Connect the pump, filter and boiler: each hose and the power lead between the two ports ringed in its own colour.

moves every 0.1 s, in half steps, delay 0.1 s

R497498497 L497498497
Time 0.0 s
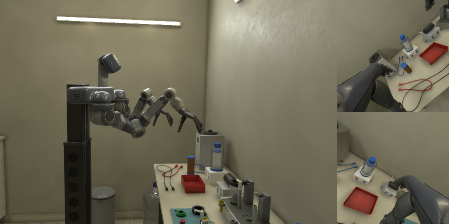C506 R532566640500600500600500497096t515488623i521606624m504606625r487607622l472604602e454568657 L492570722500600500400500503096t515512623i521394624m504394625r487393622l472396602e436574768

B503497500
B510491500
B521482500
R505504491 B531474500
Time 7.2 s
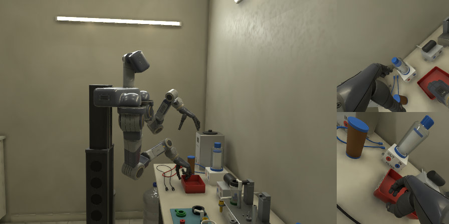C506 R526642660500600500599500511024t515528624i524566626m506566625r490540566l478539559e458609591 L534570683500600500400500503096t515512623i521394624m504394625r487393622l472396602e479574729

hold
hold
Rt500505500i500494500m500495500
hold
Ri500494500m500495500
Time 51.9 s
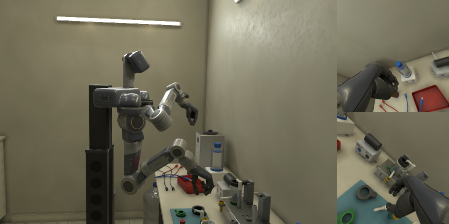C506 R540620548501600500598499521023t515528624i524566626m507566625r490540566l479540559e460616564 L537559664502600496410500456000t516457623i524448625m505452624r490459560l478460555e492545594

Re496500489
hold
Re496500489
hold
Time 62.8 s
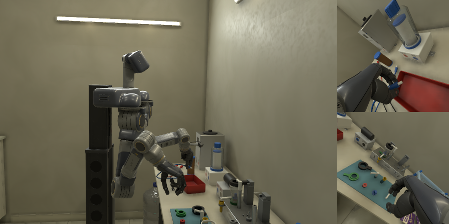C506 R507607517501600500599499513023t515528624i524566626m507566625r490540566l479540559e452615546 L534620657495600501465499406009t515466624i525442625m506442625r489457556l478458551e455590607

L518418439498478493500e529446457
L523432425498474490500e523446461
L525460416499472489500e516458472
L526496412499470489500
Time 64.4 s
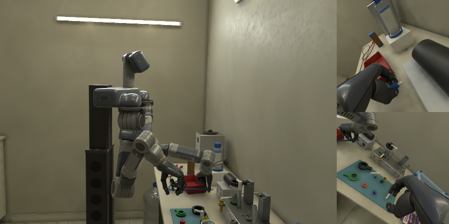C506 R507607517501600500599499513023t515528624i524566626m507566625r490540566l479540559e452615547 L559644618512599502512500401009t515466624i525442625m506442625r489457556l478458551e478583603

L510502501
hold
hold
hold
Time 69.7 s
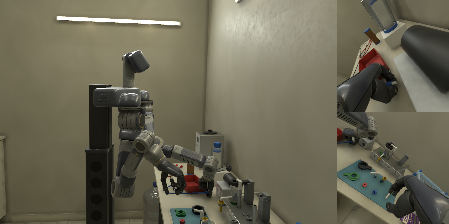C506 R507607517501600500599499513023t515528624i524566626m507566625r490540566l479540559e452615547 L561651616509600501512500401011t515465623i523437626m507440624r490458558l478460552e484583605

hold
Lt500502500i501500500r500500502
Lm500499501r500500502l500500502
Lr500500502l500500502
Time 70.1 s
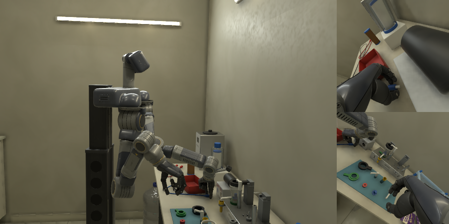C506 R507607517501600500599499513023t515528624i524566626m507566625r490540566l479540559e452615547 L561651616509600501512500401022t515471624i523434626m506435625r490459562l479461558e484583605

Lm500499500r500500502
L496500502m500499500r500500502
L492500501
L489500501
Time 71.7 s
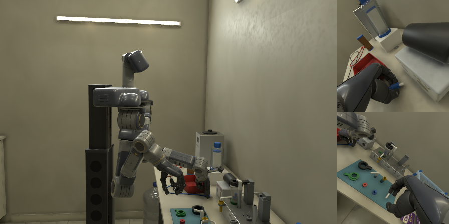C506 R507607517501600500599499513023t515528624i524566626m507566625r490540566l479540559e452615547 L557651616515599501487503401014t516469625i524441626m506439625r490459566l478461560e470590607

L499502502t499495499i499504499m500501500
L500496503t500485495i498508496m500507497r500500498l501500498
L502484504499490502500t502474490i497512494m499512495r500500497
L505472504499478504500t503472488i497513494m499513494l501500497
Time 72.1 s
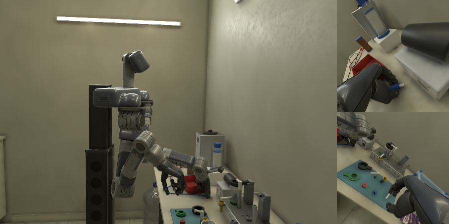C506 R507607517501600500599499514023t515528624i524566626m507566625r490540566l479540559e452615547 L558650616514599501489502401011t515467624i524443625m506439624r490459564l479461558e471589606

L507468504498474506500t502480493i498510497m499509497r500500497
L513472506498474506500t502482494m500508497r500500497l501500497
L515480507496480505500i498510496
L512486508497488503500r500500497l500500498
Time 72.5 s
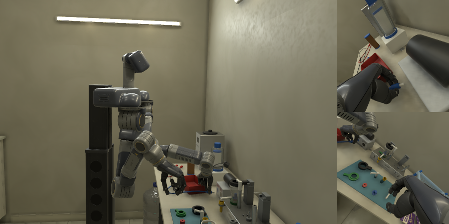C506 R507607517501600500599499513023t515528624i524566626m507566625r490540566l479540559e452615547 L560644617510600501507500400011t516467624i524443626m506439625r490460561l479461555e480583604

L505492504499494502500l500500498
L500496503
Lr500499498l500499498
hold
L499500502500496500500
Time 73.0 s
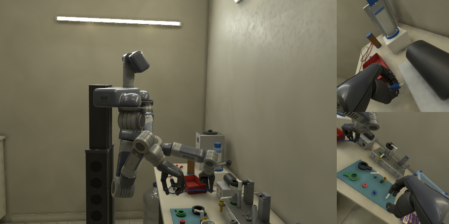C506 R507607517501600500599499513023t515528624i524566626m507566625r490540566l479540559e452615547 L561643617509600501510500401011t516467624i524443625m506439625r490459558l479460553e482582604

L505498504497476497500r500499498l500499499
L509496505494460495500
L509498505494470498500
L509500505m499509496r499499499l500499499
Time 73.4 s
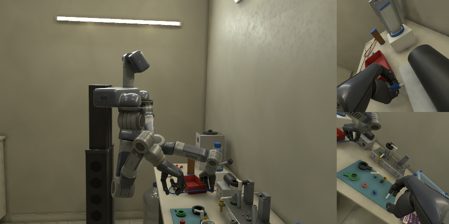C506 R507607517501600500599499513023t515528624i524566626m507566625r490540566l479540559e452615547 L563643618511599500529497404011t516467624i524443625m506439625r490458556l478459552e489579604

L509498502
L506498502
L503498503
hold
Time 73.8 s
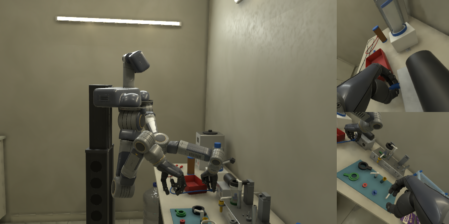C506 R507607517501600500599499513023t515528624i524566626m507566625r490540566l479540559e452615547 L564643618511599500531496405011t515467624i524443625m505439625r490457556l478458551e491578605

hold
hold
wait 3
Lt504481494
hold
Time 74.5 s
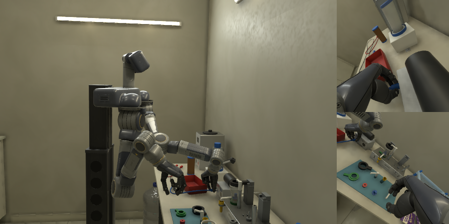C506 R507607517501600500599499513023t515528624i524566626m507566625r490540566l479540559e452615547 L565643618511599500530496405011t515467624i523443625m505439625r490457556l478458551e491578605

hold
L500498503t505472488i497514494m500513493r500500501
L503498503t505466483i497517492m500516491
L509498502t506464481i497519492m500518491r500499500
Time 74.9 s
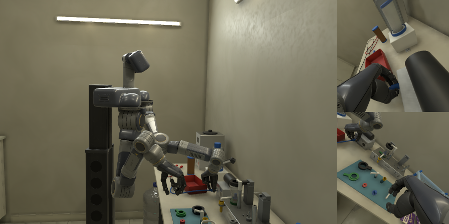C506 R507607517501600500599499513023t515528624i524566626m507566625r490540566l479540559e452615547 L565643618510599500530496405010t515466624i523443625m506439624r490458556l478458551e491578605

L511498502t507460477i496521490m499520489
L516498500t508457474i494523489m498523487
L520496499t509456472i491523488m496525485e520486501
L517496499
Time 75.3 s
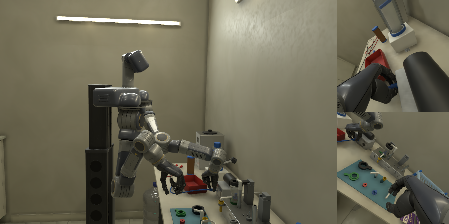C506 R506607517501600500599499513023t515528624i524566626m507566625r490540566l479540559e452615547 L566643618510600500531497405009t513464623i524443625m504438625r490457556l478458551e494577606

L511498499500500497500i495525487
Lm499526485
hold
hold
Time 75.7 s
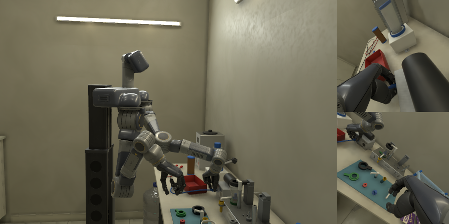C506 R506607517501600500599499513023t515528624i524566626m507566625r490540566l479540559e452615547 L567643618510600500531497405009t513464623i523443625m506438625r490457556l478458551e495577606

L511498502t513458473i496526486
L513498500
L513498500
L514498502
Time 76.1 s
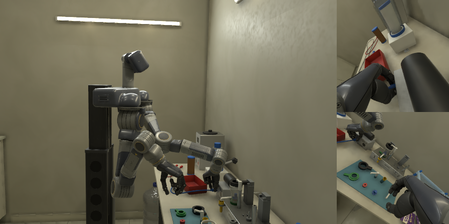C506 R506607517501600500599499513023t515528624i524566626m507566625r490540566l479540559e452615547 L567643618510600500531497405009t513464623i523442625m507438625r490457556l478458551e495576606

hold
hold
L511498502t510467483i497520491m498521489
L509498502t504488496i499507498m499508497
L506498502t500501500i499499500m501500500
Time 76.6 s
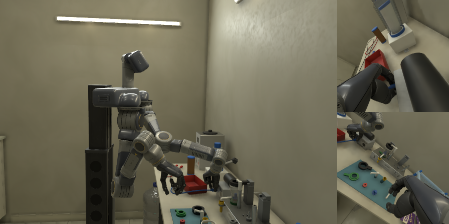C506 R506607517501600500599499513023t515528624i524566626m507566625r490540566l479540559e452615547 L567643618510600500531497405009t513464623i523442625m506438625r490457556l478458551e495576606

L503500503t500502500i499497500m503498500
L499500502t501502500i499496500m501496500
L493500502t502503500i500496500m501496500
L489500501t503506500i500494500m500495500r500502503l501502504
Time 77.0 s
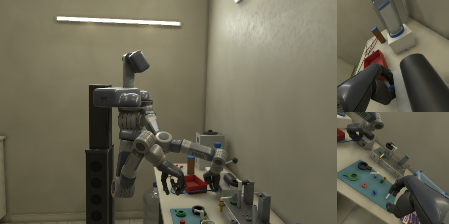C506 R507607517500600500599500513023t515528624i524566626m507566625r490540566l479540559e452615547 L568643618511599500531497405014t512467623i523440626m507436625r490457556l478458551e495577606

L489500501499502502500t503506501m500498500r500504505l500501503
L487502500499502504500t502504501m499501500r500501505l501502506
L487502500t501501501r500501503
L492500501r500500502l500500503
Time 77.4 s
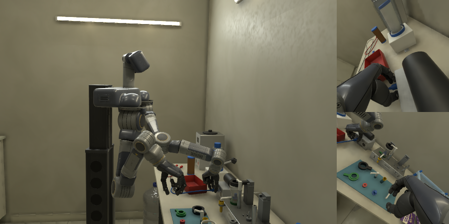C506 R507607517501600500599499513023t515528624i524566626m507566625r490540566l479540559e452615547 L566643618509600499530497405025t515473624i523434626m507432625r490460560l478460554e493577605

Lt500499500r500500502l500500502
Lr500500502l501501502
Lr500500502l501501502
Lt500496500i501505500m500504500r500500503
L496498502500502500500t500495500i501506500m500505500l500500501
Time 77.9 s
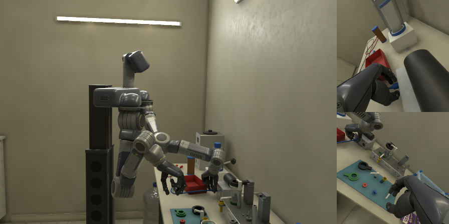C506 R507607517501600500599499513023t515528624i524566626m507566625r490540566l479540559e452615547 L565644618509600499530497405024t515473624i523434626m506434625r490460564l479461559e492578605

L494496500i500506500m500505500r500500502
Lt500496500i500506500m500505500
L499498502499500502500t500496500i500506500m500505500
Lt500496500i500501499m500505500
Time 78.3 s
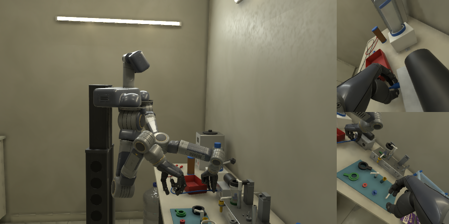C506 R507607517501600500599499513023t515528624i524566626m507566625r490540566l479540559e452615547 L564643618509600499529497404013t515468624i524440626m506440625r490460566l479461560e492578605

Lt501491497i499506498m500504498
Lt503472488i497515494m499512493r500500497l500500498
L502500501t506456475i495526489m498522487l501500497
L506498502t508452470i494528486m498525485r500500497
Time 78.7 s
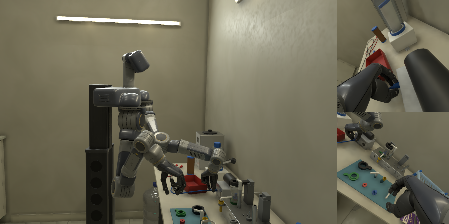C506 R507607517501600500599499513023t515528624i524566626m507566625r490540566l479540559e452615547 L564643618508600499529497404008t515465624i525442626m506442625r490460565l478461559e492577605

L510498501r500500497l501499497
L514498499i495528486r500500497
L520498499l501500498
L523498498t510453470i494529485m498525485r500500497l500500498
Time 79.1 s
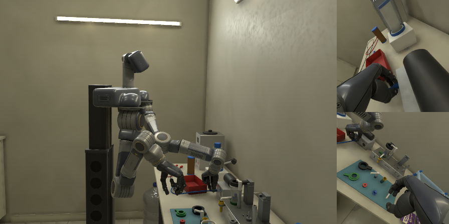C506 R506607517501600500599499513023t515528624i524566626m507566625r490540566l479540559e452615547 L565643618507600499529497404007t513464624i523442626m506442625r490460562l479460556e494577605

L525498498
L527498497r500499497l500500498
L526498494
L525498492i493530485r500499498l500499498
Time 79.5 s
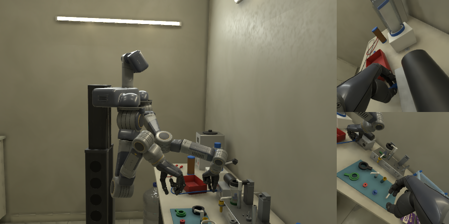C506 R506607517501600500599499514023t515528624i524566626m507566625r490540566l479540559e452615547 L566643618506600500530498405006t511463623i524442626m506442625r490460559l479460553e496576606

L526496491
hold
Li493532484m499527484r500499499l500499499
hold
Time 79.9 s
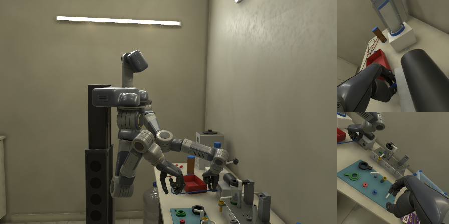C506 R506606517501600500599499513023t515528624i524566626m507566625r490540566l479540559e452615547 L566643617506600500531498405006t511461623i524440627m505440626r490458556l478459551e497576607

hold
L525498492m499528484r499499499
L523498491
L523498488
hold
L523498488
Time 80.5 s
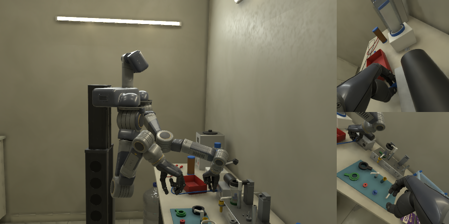C506 R506606517501600500599499513023t515528624i524566626m507566625r490540566l479540559e452615547 L566643617506600500531498405006t511460623i524439627m506440626r490457556l478458551e497576607

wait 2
L525498487
L526498485
L527498484
L527498484
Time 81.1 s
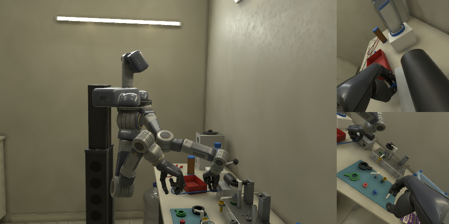C506 R506606517501600500599499513023t515528624i524566626m507566625r490540566l479540559e452615547 L566643616505600500531499405005t511459623i524439627m506439627r490457556l478458551e498575607

L527500484
Lt510463477i493534485m499529484
Lt509468481i494531486m499527485r500500501
Lt508472485i494529488m499525487l501500501
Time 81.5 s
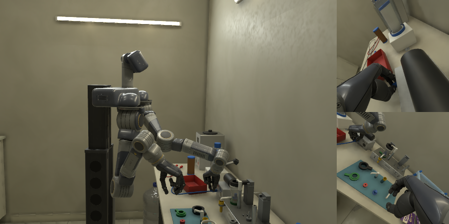C506 R506606517501600500599499513023t515528624i524566626m507566625r490540566l479540559e452615547 L566642616505600501531499405002t512454621i525437628m505438628r490457556l478458551e499575607

Lt507481490i495528489m500523488r500500502
Lt506485493i495525491m500521490l501501502
Lt505490496i496522492m500518492r500501502
L520504486t506491497i500523493r500501502l500501502
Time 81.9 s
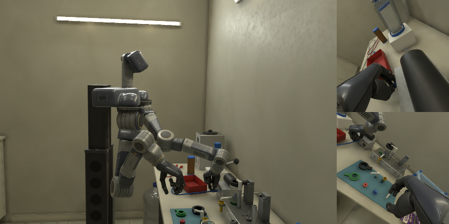C506 R506606517501600500599499513023t515528624i524566626m507566625r490540566l479540559e452615547 L567642616505600500531499405001t511452620i522436628m504437628r490458558l479459552e499575607

L523502486t505493497i498522493r500501502
L524502484t504498500i497519495m501515494r500500502l500500502
L523502483t504503502i496516496m502512496r500500502
Lr500500502l501501502
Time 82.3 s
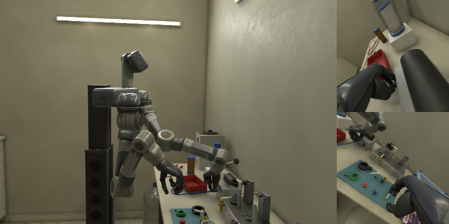C506 R506606517501600500599499513023t515528624i524566626m507566625r490540566l479540559e452615547 L566642615506600501531499405001t512452620i526435629m504437628r490459560l478460554e499575607

hold
L523502486t502500500i497519495m501515494r500501502
Lt501498499
L522502487t501497499m501516494
L516502490t501496498i496520494m501516493
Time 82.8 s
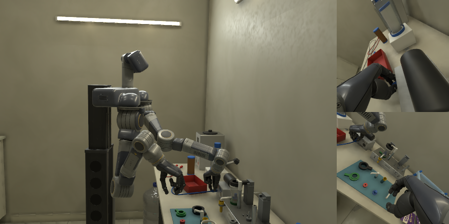C506 R506606517501600500599499513023t515528624i524566626m507566625r490540566l479540559e452615547 L566642615506600501531499405004t515454622i526434629m505435629r490460563l479461556e499575607

L510502495i496521494m501517493r500500499
L505502497
L504502498t500501500i496516495m501512495
Li496515496
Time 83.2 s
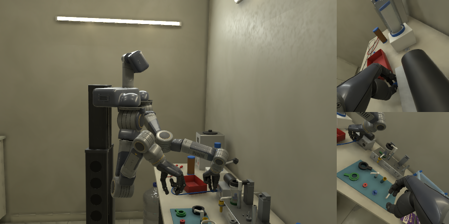C506 R506607517501600500599499513023t515528624i524566626m507566625r490540566l479540559e452615547 L566642616507600500531498405003t516456622i527437628m506438628r490460562l479461556e496576606

Lt500498500r500500501l500500501
Li497513496m500510496
hold
Li497511497m500508497
L505502494t500499500i499504499m500503499
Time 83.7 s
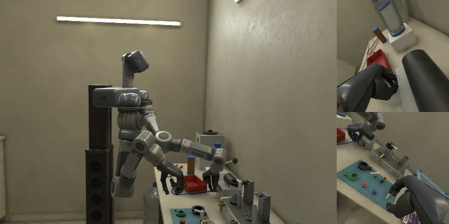C506 R506607517501600500599499513023t515528624i524566626m507566625r490540566l479540559e452615547 L566642616507600500530497405004t516457623i527438628m506439628r490460563l478461557e495576606

L503502497t500501500i500499500m500499500
L501502498t500503500i500499500m500498500
L500502500t500505500i499498499m500498499
L499500502t500506500i499498499m500497499
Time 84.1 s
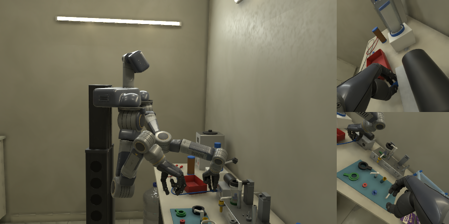C506 R507607517501600500599499513023t515528624i524566626m507566625r490540566l479540559e452615547 L566642615508600499529497404009t516459623i527434628m506435628r490460563l478461557e494576605

L497500503t499511501i499493498m500495498r500500501l500500501
L495504506t499510501i498496497m500496497r500500502l500500502e494498495
L495506509t499509501i497500498m501498497
L494506510t500505501i498503499m500502499r500500502
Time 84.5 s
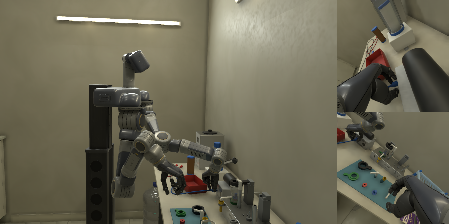C506 R507607517501600500599499513023t515528624i524566626m507566625r490540566l479540559e452615546 L565643616508600499529496404024t515469624i525430625m506431625r490460565l478461559e493576604

L492508512i499504500l501500501
L494506510m500503501
Li500502500
L499498502
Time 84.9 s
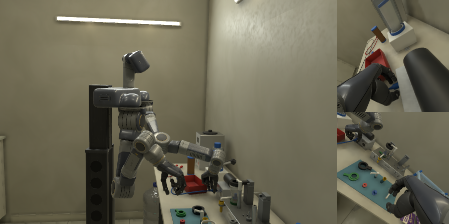C506 R507607517501600500599499513023t515528624i524566626m507566625r490540566l479540559e452615546 L564644618508600499529497404024t515472624i524433625m506433625r490460566l479461559e492578605

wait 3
L497498500t500496500i500505500m500506500
L496496499500498497500
Lt500496500i500505500m500506500
Lt500496500i500505500m500506500
